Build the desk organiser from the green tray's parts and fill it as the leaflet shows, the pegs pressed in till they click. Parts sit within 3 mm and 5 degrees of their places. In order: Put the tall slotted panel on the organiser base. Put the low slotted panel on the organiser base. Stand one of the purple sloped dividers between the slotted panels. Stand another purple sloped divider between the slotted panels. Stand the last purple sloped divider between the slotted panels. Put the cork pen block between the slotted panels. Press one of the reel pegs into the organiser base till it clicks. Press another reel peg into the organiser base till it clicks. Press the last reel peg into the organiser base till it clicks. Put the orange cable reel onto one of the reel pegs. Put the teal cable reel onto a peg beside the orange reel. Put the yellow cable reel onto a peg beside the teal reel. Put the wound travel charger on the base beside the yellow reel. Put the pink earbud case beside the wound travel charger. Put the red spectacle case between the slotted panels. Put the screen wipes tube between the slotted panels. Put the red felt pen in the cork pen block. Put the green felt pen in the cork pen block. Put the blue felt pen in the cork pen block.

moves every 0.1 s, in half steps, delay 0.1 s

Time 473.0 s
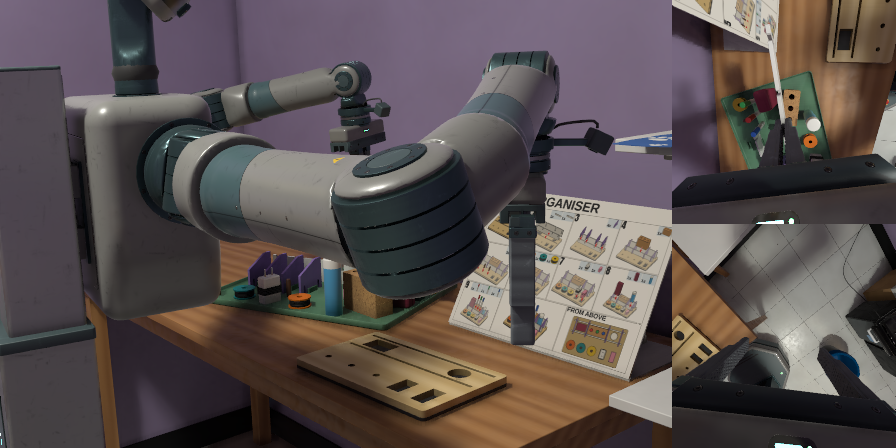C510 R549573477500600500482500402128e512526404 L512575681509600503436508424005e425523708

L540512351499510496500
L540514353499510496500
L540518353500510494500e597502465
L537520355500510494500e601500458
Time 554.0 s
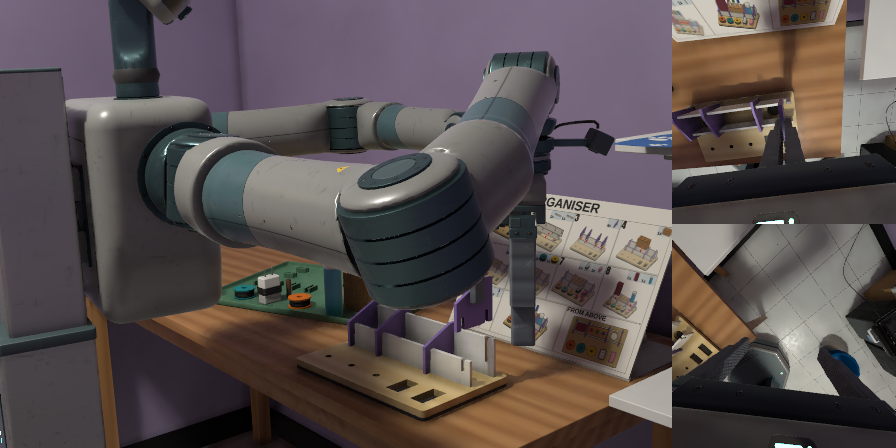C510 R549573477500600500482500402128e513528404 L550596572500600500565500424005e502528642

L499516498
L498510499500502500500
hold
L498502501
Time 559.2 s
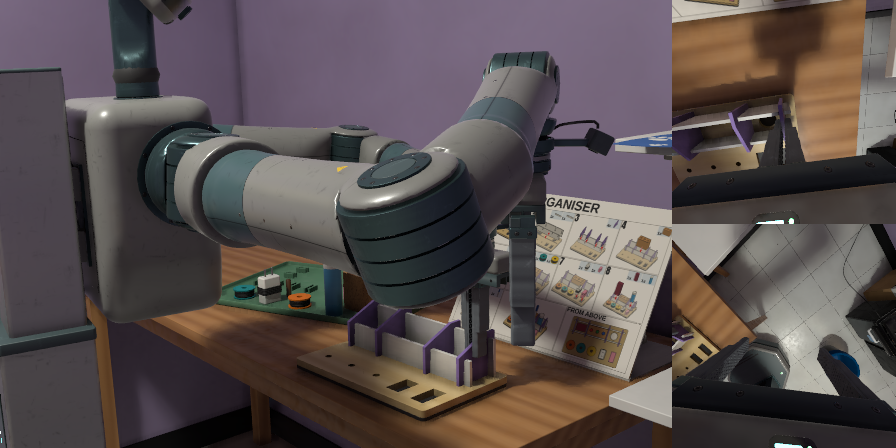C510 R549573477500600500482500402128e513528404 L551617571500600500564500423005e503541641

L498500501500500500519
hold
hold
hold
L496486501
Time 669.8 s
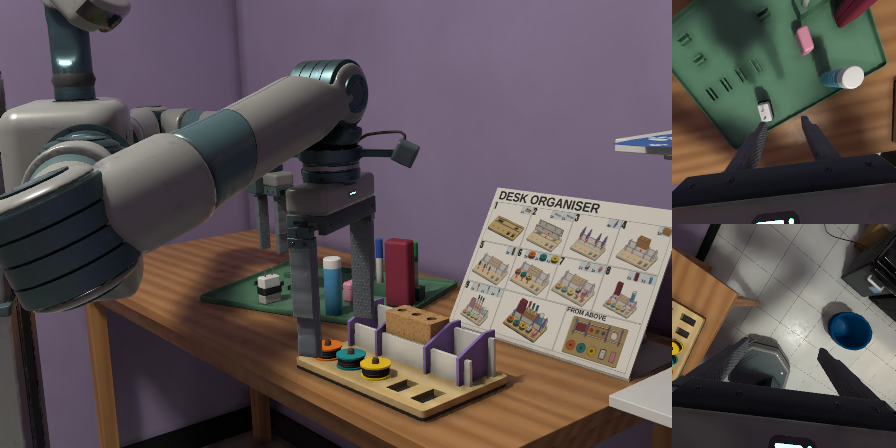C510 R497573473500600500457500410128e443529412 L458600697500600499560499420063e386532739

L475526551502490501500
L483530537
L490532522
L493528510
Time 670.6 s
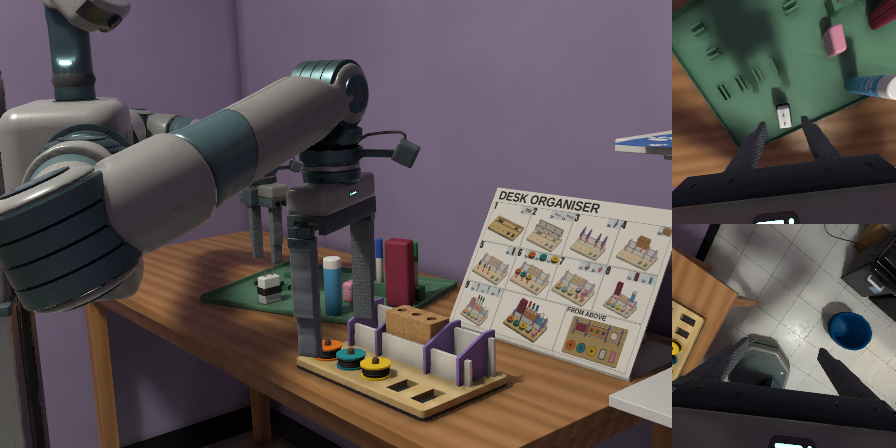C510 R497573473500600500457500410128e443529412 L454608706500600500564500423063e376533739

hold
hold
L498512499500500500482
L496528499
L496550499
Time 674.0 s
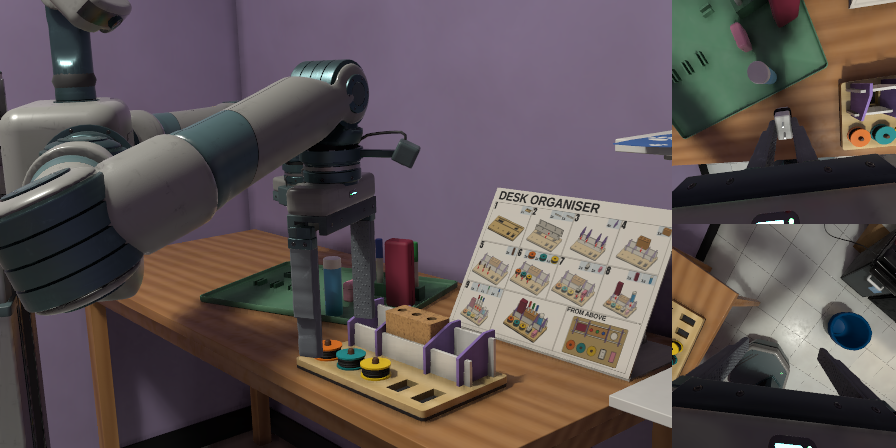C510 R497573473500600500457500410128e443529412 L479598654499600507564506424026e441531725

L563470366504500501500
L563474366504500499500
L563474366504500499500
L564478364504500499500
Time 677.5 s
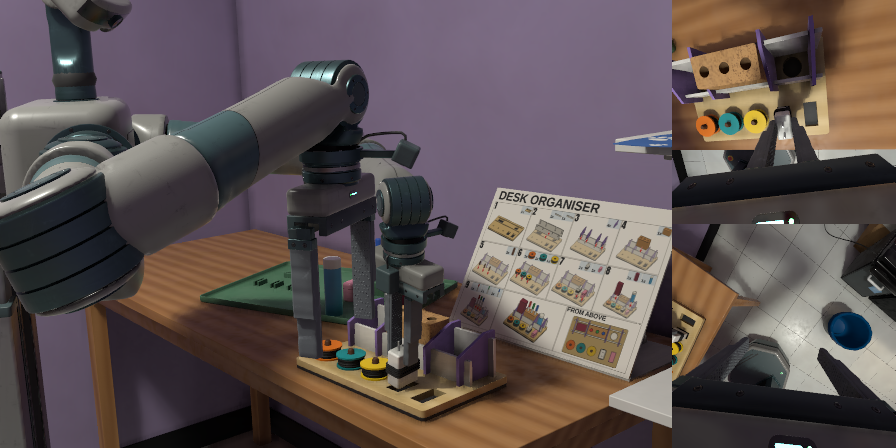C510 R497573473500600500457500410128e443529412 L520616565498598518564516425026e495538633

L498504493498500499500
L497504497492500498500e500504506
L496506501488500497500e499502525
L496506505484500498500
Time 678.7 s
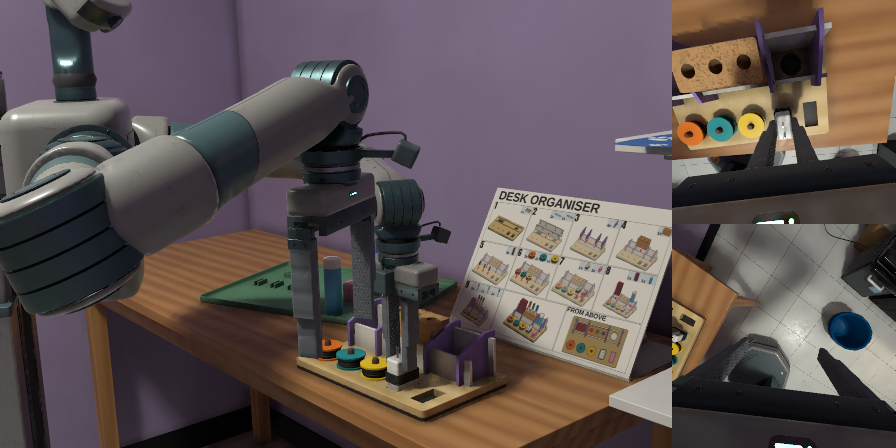C510 R497573473500600500457500410128e443529412 L520620567500600502564501423026e494543646

hold
hold
L498500501500500500518
hold
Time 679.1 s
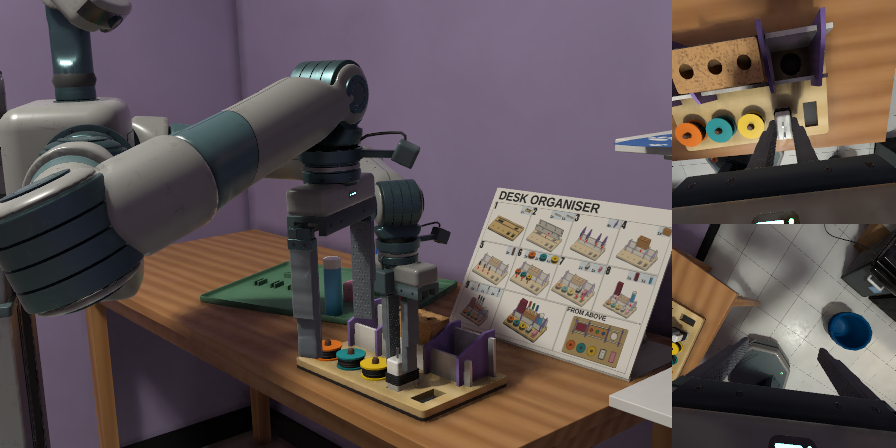C510 R497573473500600500457500410128e443529412 L520620567500600501564500423026e494543647

hold
hold
L497486503
L496462505
L496434513
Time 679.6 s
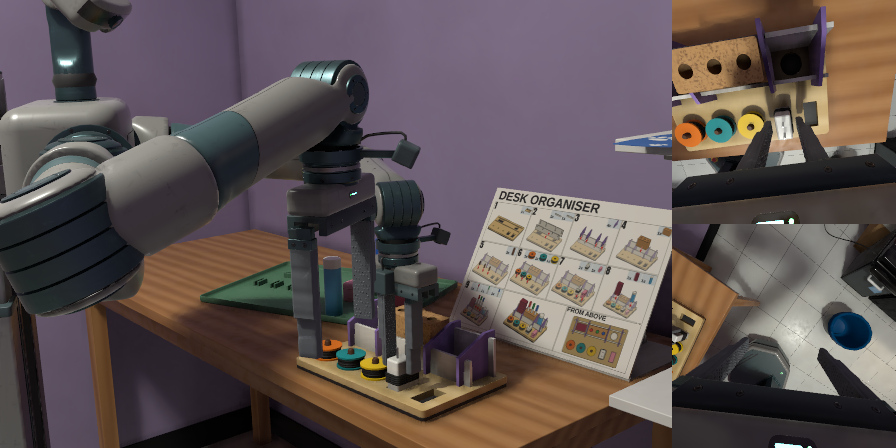C510 R497573473500600500457500410128e443529412 L520620567500600501564501423044e494543647

L494410527
L491400552500498500500
L488402580500496500500
L482420605500496500500e476452599
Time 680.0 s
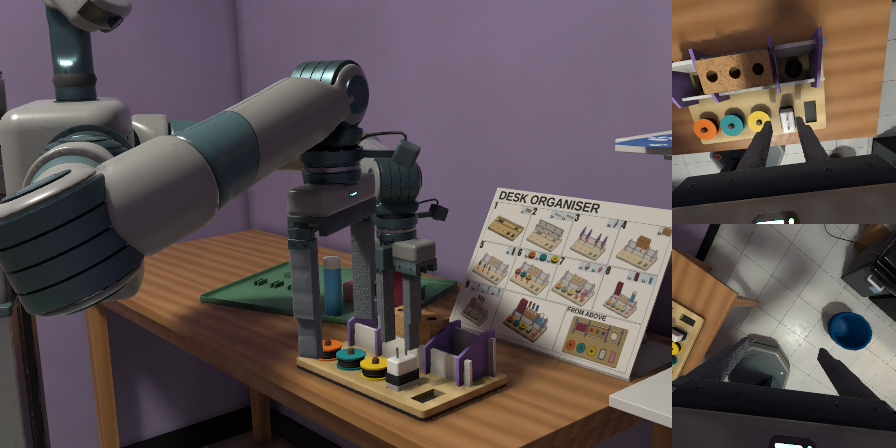C510 R497573473500600500457500410128e443529412 L520609570501600501564500423044e494537651

L479440625500494500500e465462617
L477460639500494500500e456472625
L475474647500494500500
L474482649499494502500
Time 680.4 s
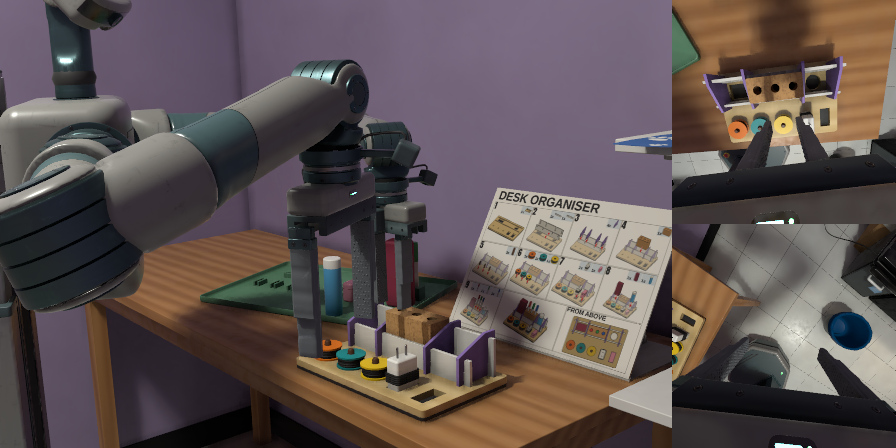C510 R497573473500600500457500410128e443528412 L518598587501600500566499425044e489530668

L474486649499494502500
L474486649501492502500
L476488649502492501500
L476486651502492501500e416490611
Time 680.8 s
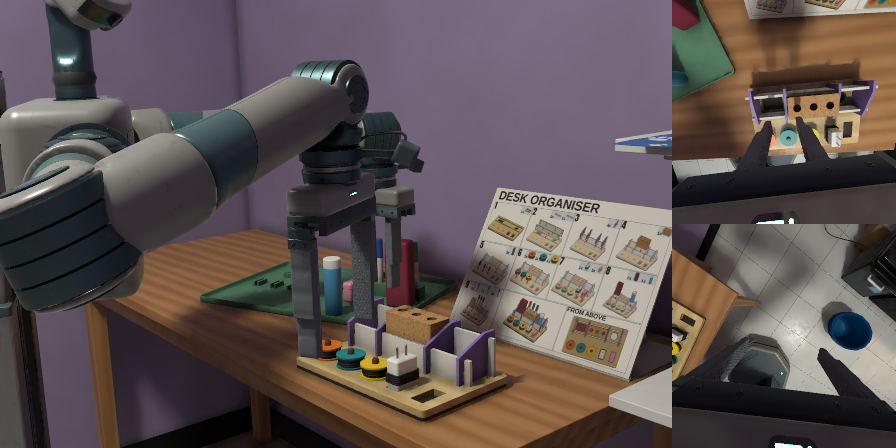C510 R497573473500600500457500410128e443529412 L515596610501600500569499427044e480529688

L476486651500492500500
L476488651500492500500
L474488651499492502500
L474492651501492502500
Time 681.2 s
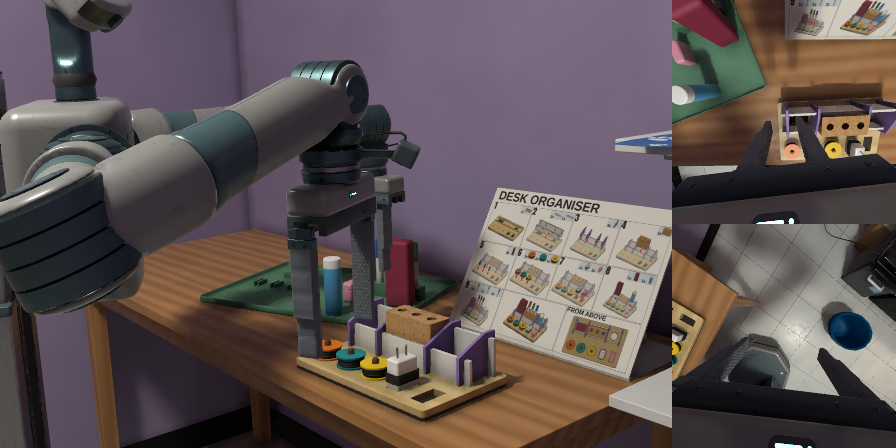C510 R497573473500600500457500410128e443529412 L512594632501600500572499430044e467528705

L474494651502492501500
L474498651502492501500e402498572
L476500651500492500500
L476506649500492500500
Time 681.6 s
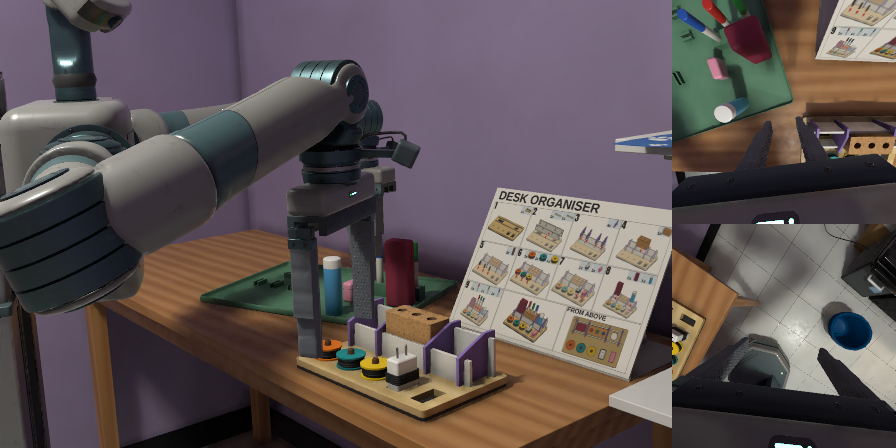C510 R497573473500600500457500410128e443529412 L509593655500600500575500433044e452529718

L476512649500492500500
L475520645
L477526639502494501500
L478534627
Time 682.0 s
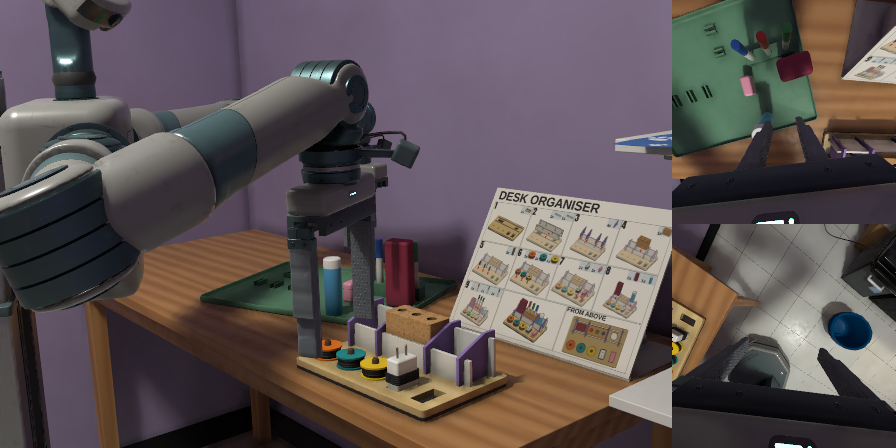C510 R497573473500600500457500410128e443529412 L506595677500600499577499436044e436530728

L480544613502494501500e443514523
L483554595
L486560577
L490566557
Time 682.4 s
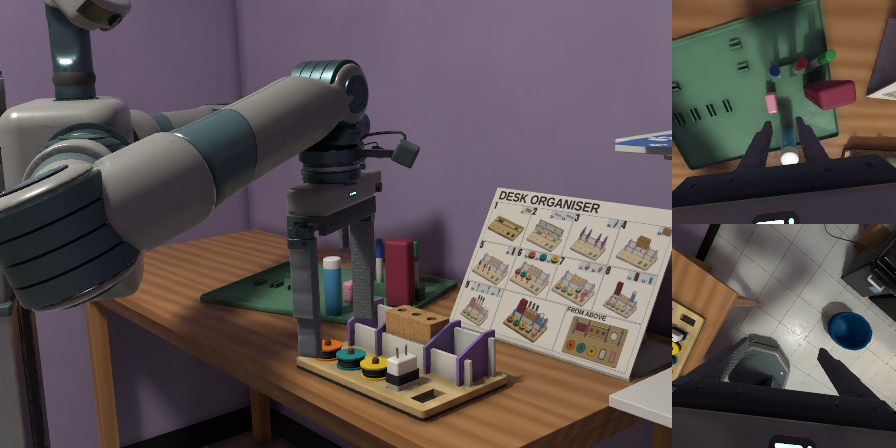C510 R497573473500600500457500410128e443529412 L503601696500600499579500439044e426532732

L493572540
L496566522
L497552510
L497532503
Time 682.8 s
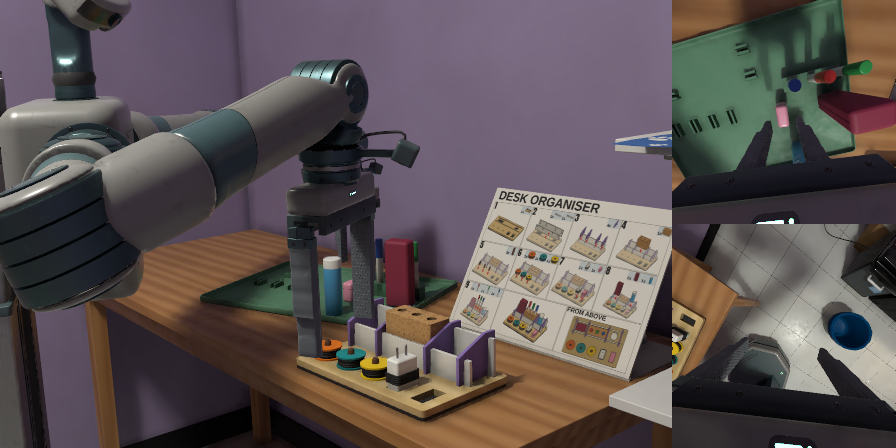C510 R497573473500600500457500410128e443529412 L502612703499600500579500439044e423536733

L498518501
L498508501
hold
hold
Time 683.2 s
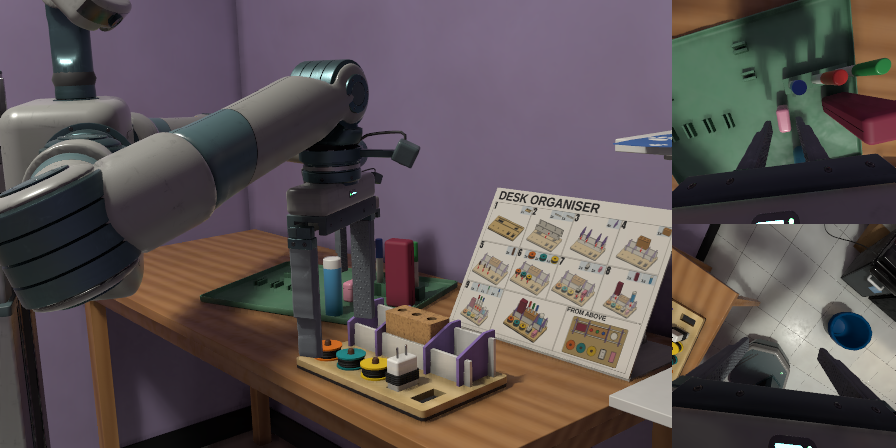C510 R497573473500600500457500410128e443529412 L502616704500600500579500439044e423538733

hold
L498510499
L496522499
L496540499
L496550501
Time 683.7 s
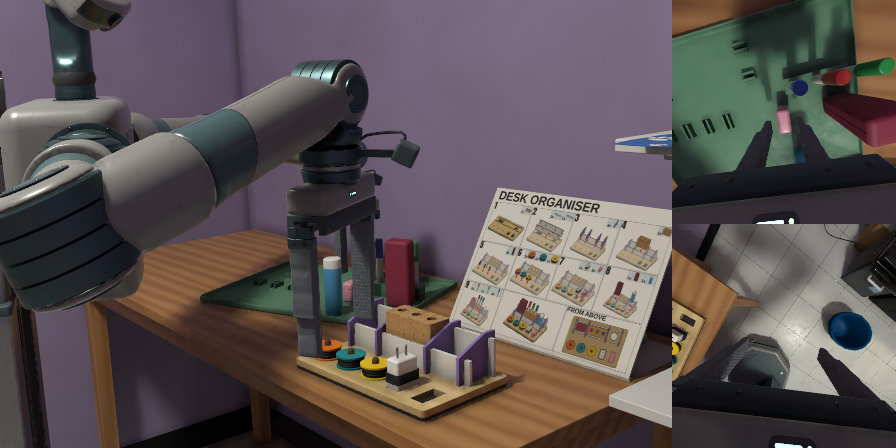C510 R497573473500600500457500410128e443529412 L502617704500600500579500439044e423539733

L498550501
L498542499
L498528499e502506499
hold
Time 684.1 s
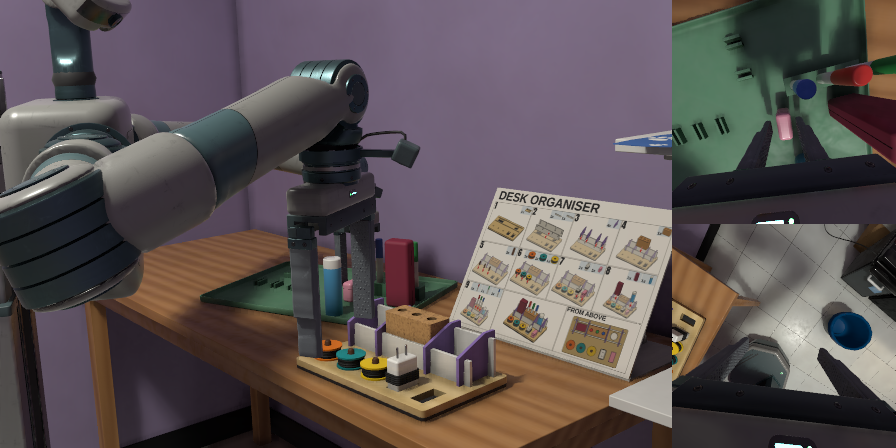C510 R497573473500600500457500410128e443529412 L502625704499600500579500439044e424542733

hold
hold
hold
L500498500500500500470
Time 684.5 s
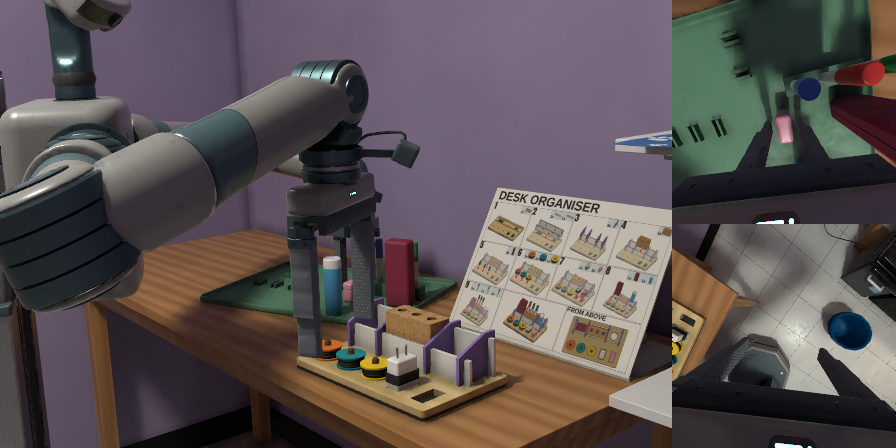C510 R497573473500600500457500410128e443529412 L502627704500600500579500439044e424542733

hold
hold
L498498499
L498494499
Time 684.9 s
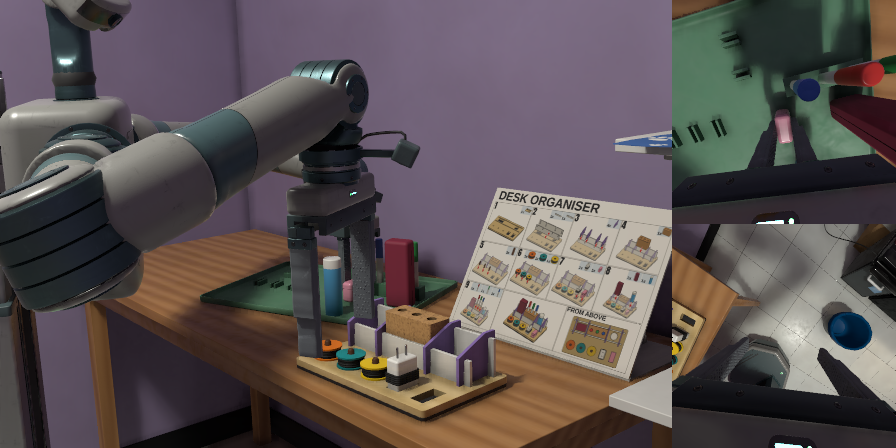C510 R497573473500600500457500410128e443529412 L502627704500600500579500439025e424542733

L498474499
L499448498
L501414490
L502390478
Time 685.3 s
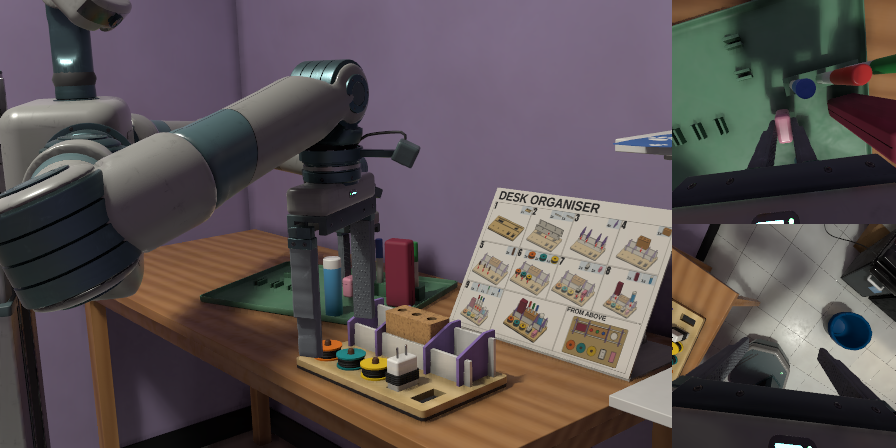C510 R497573473500600500457500410128e443529412 L502623703500600500579500439025e424541733

L507374460
L509370440502502501500e534450491
L515378419e551448481
L518390401504504501500
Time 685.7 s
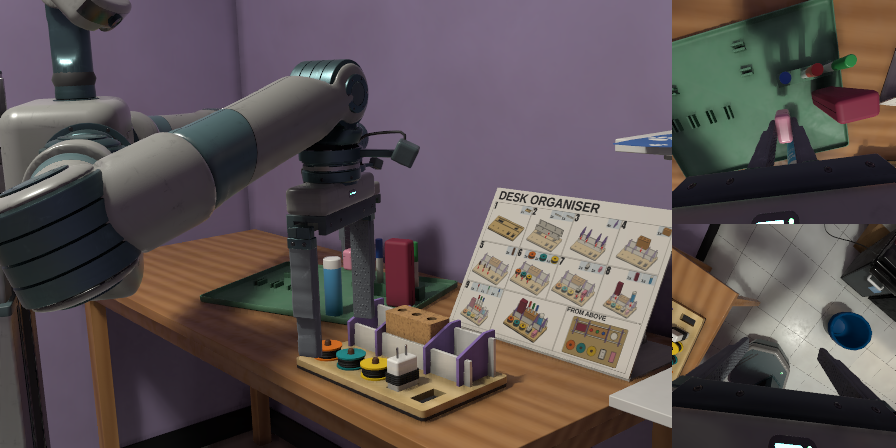C510 R497573473500600500457500410128e443529412 L503605697500600500579500439025e425535733

L520408387503504503500
L523422376503506503500
L523436367503506503500
L525448362503506503500e602468442
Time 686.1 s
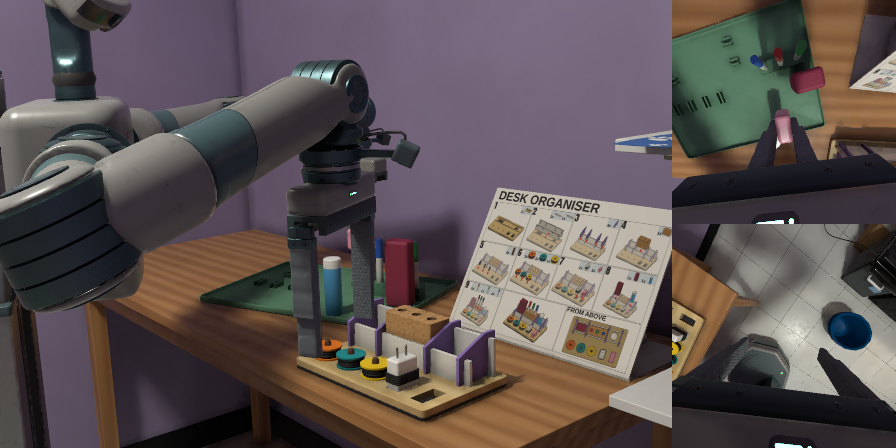C510 R497573473500600500457500410128e443529412 L506591680499600503578502437025e435528728

L526460358504506501500e607472433
L527470354504506501500e609472423
L527478354504506501500e610478415
L527486354504508501500e610482405
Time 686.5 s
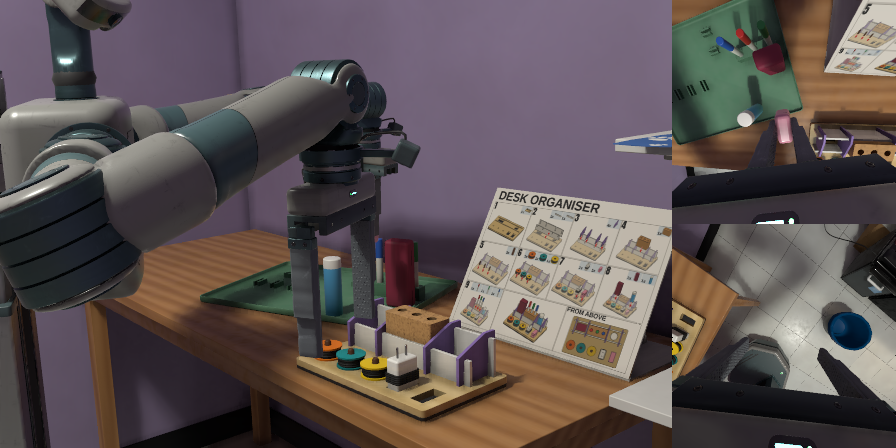C510 R497573473500600500457500410128e443529412 L510585659498600505576505435025e451523719

L527492354504508501500e605488401
L528494352504508501500e604486390
L526498351504508501500
L526502351504506501500
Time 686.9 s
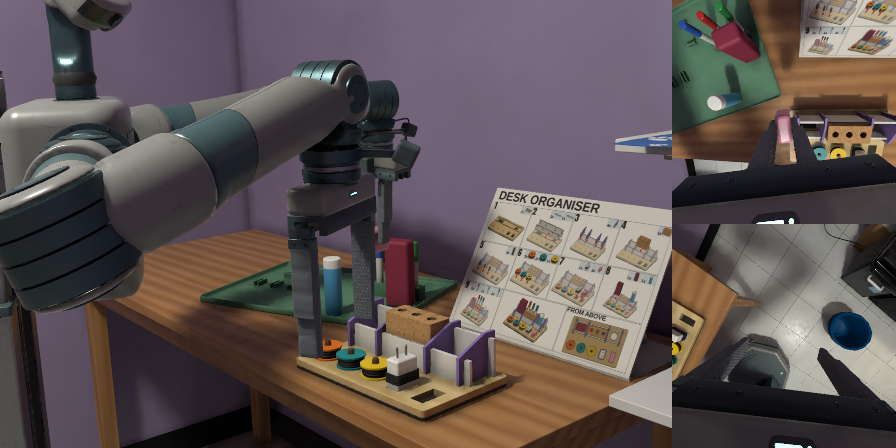C510 R497573473500600500457500410128e443529412 L515583636497600508573507432025e467521704

L525506353504506501500
L527510354504506501500
L527514354504508501500
L527518354504508499500
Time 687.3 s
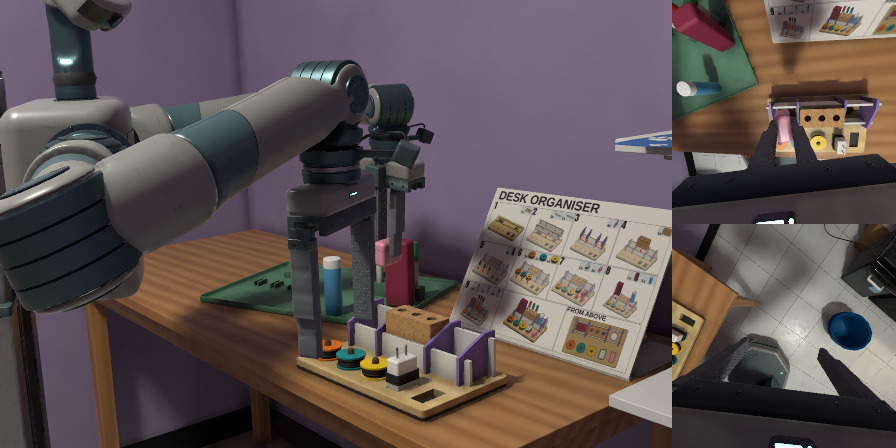C510 R497573473500600500457500410128e443529412 L519585614496599511570510430025e481520685

L527522354504508499500e561506351
L527526356504506499500
L526534358504506499500
L526540360504506499500
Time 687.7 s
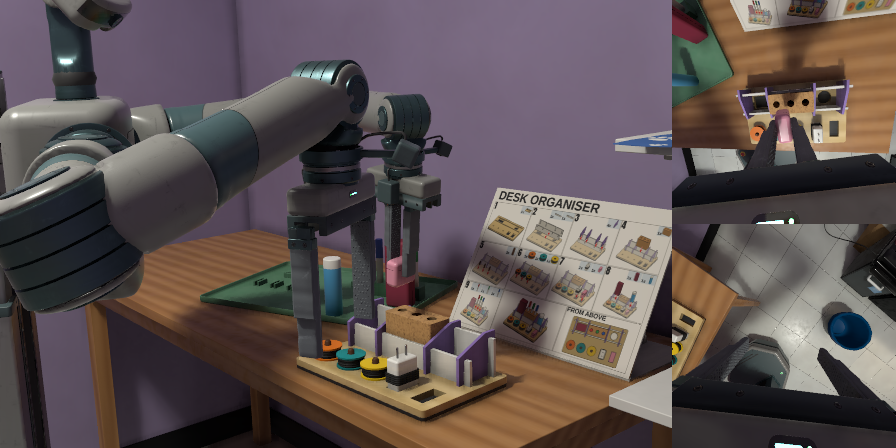C510 R497573473500600500457500410128e443529412 L523588591496599514568513427025e490521663

L526550366504506499500
L524556372502506499500
L522566388
L518574401501504498500e506548385
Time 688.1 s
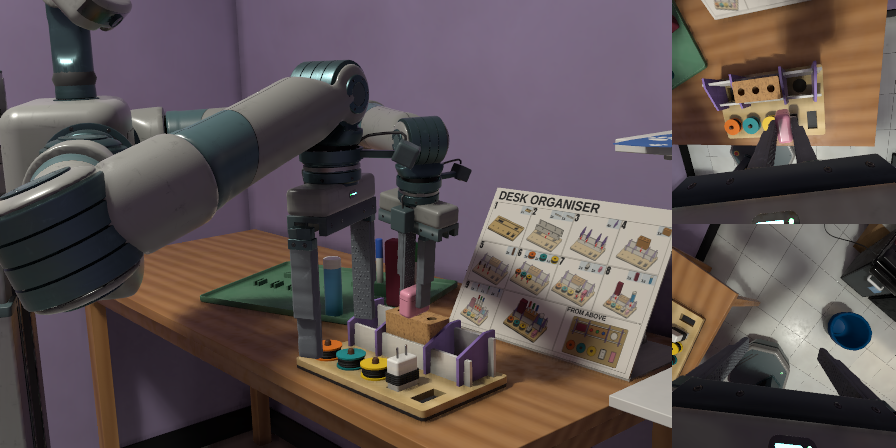C510 R497573473500600500457500410128e443529412 L527596571496598517565515426025e495525640

L516582421e501546401
L511590439501504498500
L508592459501502498500
L503586476
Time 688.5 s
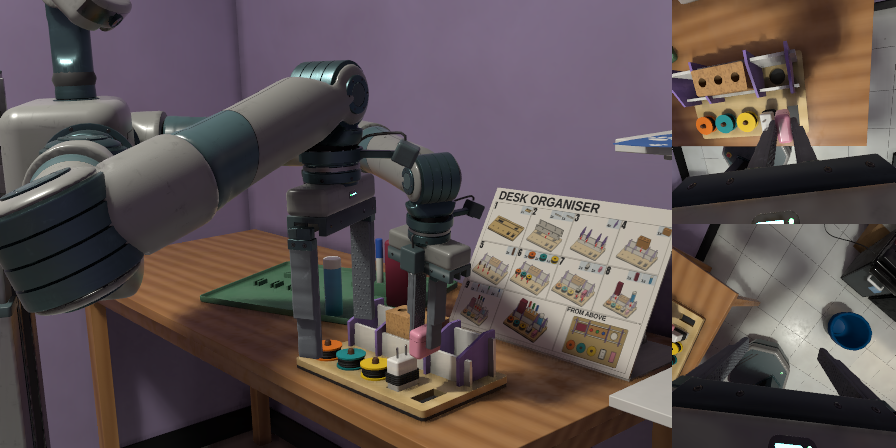C510 R497573473500600500457500410128e443529412 L529609558496598518564516425025e495532624

L501566488
L499544498
L498524499
L498512501
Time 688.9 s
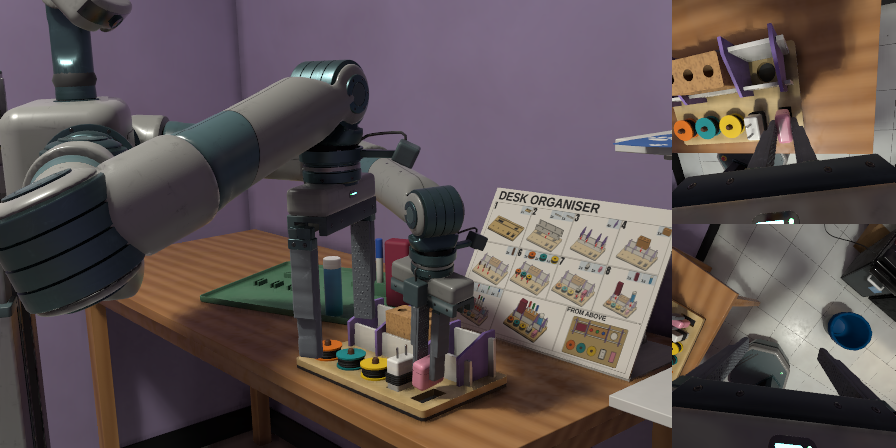C510 R497573473500600500457500410128e443529412 L530619556497598518564516425025e494539620

L498506501
hold
hold
hold
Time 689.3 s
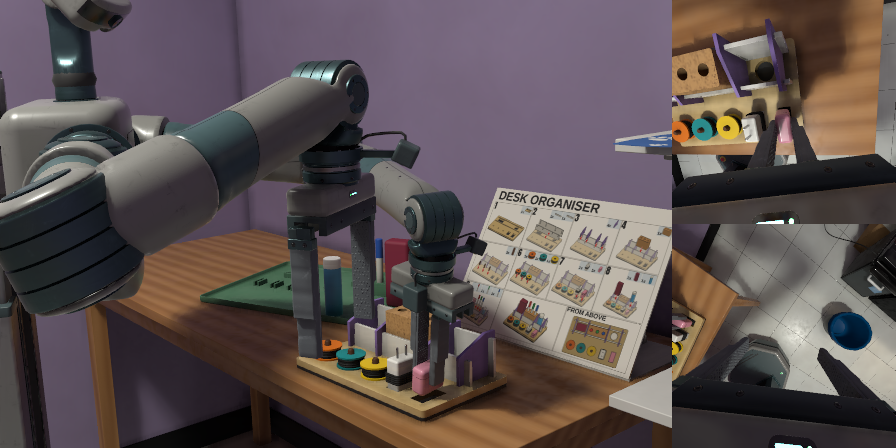C510 R497573473500600500457500410128e443529412 L530620556497598518564516425025e494541619

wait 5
L498500501
L498504501
L499508502
L498508499
L499506498
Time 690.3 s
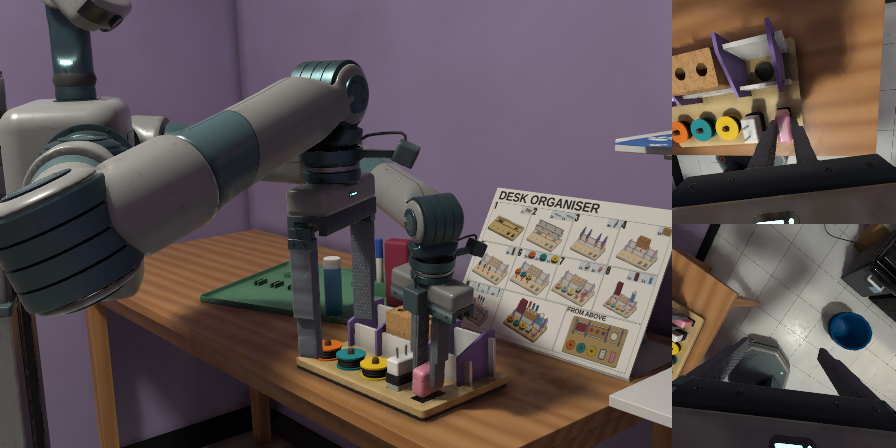C510 R497573473500600500457500410128e443529412 L530621556497598518564516425025e494541619

L498504493
L498502493
L497504495496500499500
L496506499490500497500
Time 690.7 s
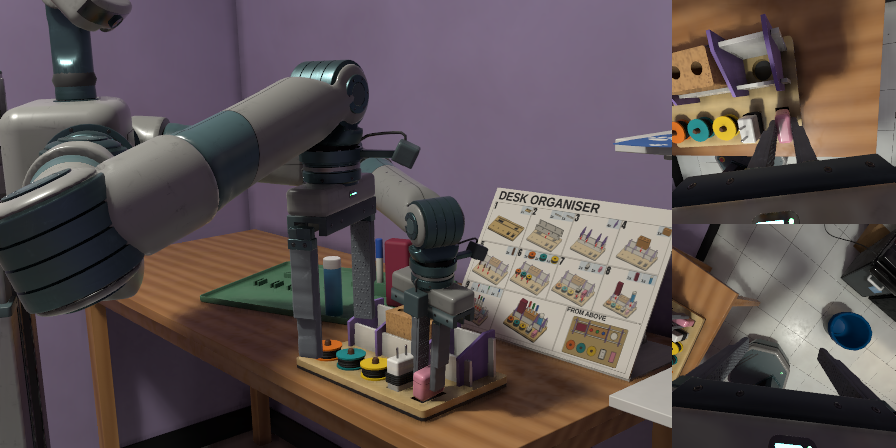C510 R497573473500600500457500410128e443529412 L530622555497598518564516425025e494542618

L498508501485500496500
L497510503480500496500
L497510503478500496500
L497510503480500496500
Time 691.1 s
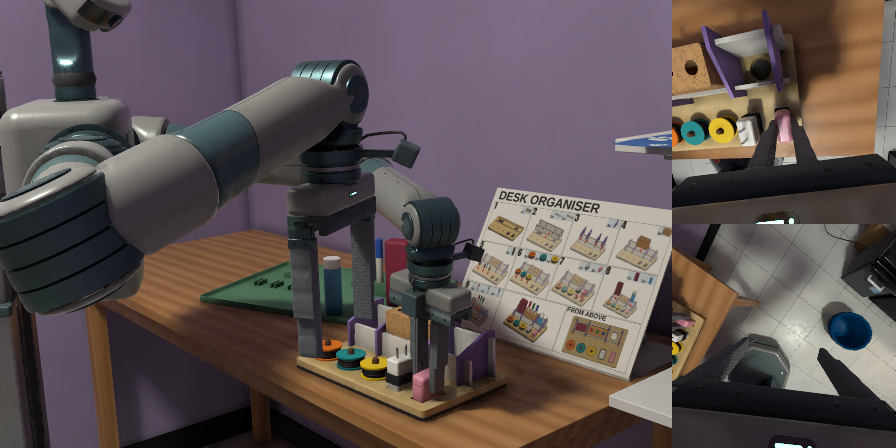C510 R497573473500600500457500410128e443529412 L530624555498599511564510424025e494543623

L496510505482500497500
L496510505486500498500
hold
L497502503494500498500
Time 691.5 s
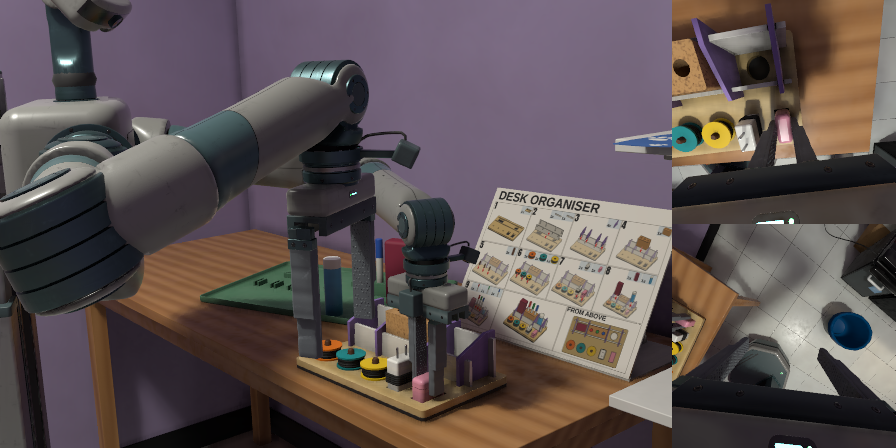C510 R497573473500600500457500410128e443529412 L530626556500600502564502423025e494546631

hold
hold
hold
L498500501500500500519
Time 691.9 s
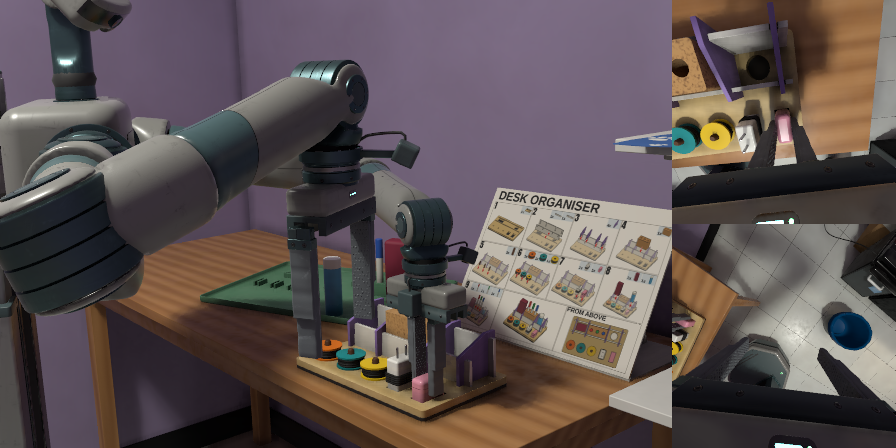C510 R497573473500600500457500410128e443529412 L529626556500600500564500423025e494547633

hold
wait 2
L499496502
L499480502
L499456504e505468497
